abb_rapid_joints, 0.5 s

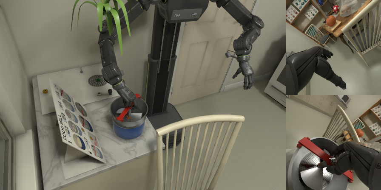R joints 7 58 -14 75 92 -55 -61, 464 -447 175, 0 -1 -100, 74 67 -1, 28, tips 12 18 104, 20 58 105, 5 59 105, -9 36 47, -18 35 43. L joints 47 44 -66 108 27 -72 62, 533 159 256, 0 0 -100, -100 0 0, 81, tips 13 10 103, 18 -89 104, 3 -89 105, -11 -90 102, -24 -88 86. Torso joints 937. Base. Camera 1179 -667 898, -70 28 -65, 33 94 6
T_ROB_R: MoveAbsJ [7.2,57.6,-14.0,74.9,91.6,-54.9,-61.3], vmax, fine, tool0;
T_ROB_R: g_MoveTo 27.6;
T_ROB_R: Set_thumb [11.7,18.3,104.2];
T_ROB_R: Set_index [20.4,57.9,105.5];
T_ROB_R: Set_middle [4.9,59.1,105.4];
T_ROB_R: Set_ring [-8.8,36.4,46.9];
T_ROB_R: Set_little [-18.4,35.1,42.5];
T_ROB_L: MoveAbsJ [47.4,43.8,-66.4,107.5,27.4,-71.8,62.1], vmax, fine, tool0;
T_ROB_L: g_MoveTo 80.6;
T_ROB_L: Set_thumb [12.6,10.3,103.3];
T_ROB_L: Set_index [17.8,-89.0,104.3];
T_ROB_L: Set_middle [3.3,-89.5,105.3];
T_ROB_L: Set_ring [-10.6,-90.1,102.1];
T_ROB_L: Set_little [-23.7,-87.8,85.8];
Set_torso [936.9];
Set_base [0.0,0.0,0.0];

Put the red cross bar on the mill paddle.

T_ROB_R: MoveAbsJ [7.2,57.2,-14.0,74.5,91.5,-54.7,-61.8], vmax, fine, tool0;
T_ROB_R: g_MoveTo 12.0;
T_ROB_R: Set_thumb [14.7,34.3,100.2];
T_ROB_R: Set_index [19.2,50.8,103.0];
T_ROB_R: Set_middle [4.8,50.0,102.3];
T_ROB_R: Set_ring [-9.1,35.9,46.5];
T_ROB_R: Set_little [-18.0,35.0,42.5];
